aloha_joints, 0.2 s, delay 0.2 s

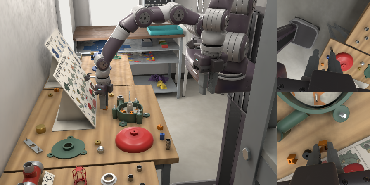R joints -13 66 13 63 0 38 -145, 552 -75 899, 1 0 -100, 36 93 0, 18. L joints 50 -13 17 134 1 41 53, 205 355 1161, 1 -1 -100, 97 24 1, 23. Torso joints 830. Base. Camera 520 1151 1545, -10 -90 -43, -99 12 -1
[0.869, -0.220, 0.299, 2.335, 0.018, 0.723, 0.933, 0.25, -0.228, 1.149, 0.226, 1.101, -0.007, 0.656, -2.538, 0.19, 0.830, 0.000, 0.000, 0.000]

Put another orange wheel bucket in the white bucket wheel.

[0.869, -0.220, 0.299, 2.334, 0.018, 0.724, 0.934, 0.25, -0.241, 1.037, 0.246, 1.185, -0.003, 0.670, -1.898, 0.00, 0.830, 0.000, 0.000, 0.000]
